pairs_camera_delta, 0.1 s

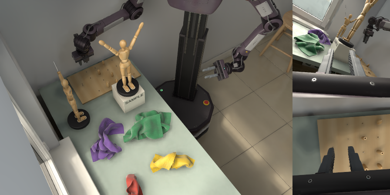R -362 -205 1705, -17 35 92, 84 -45 32, 27. L 339 -136 1679, -94 22 -28, -27 -95 16, 30. Base. Camera 2207, -2 -58 -82

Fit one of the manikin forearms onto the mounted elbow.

R: position x=+26 y=+1 z=+45 rotation rx=+4.9 ry=+2.8 rz=+5.3 | L: position x=+0 y=+0 z=+0 rotation rx=+0.0 ry=-0.1 rz=+0.0 | base forward=+0 left=+0 turn_left=+0.0
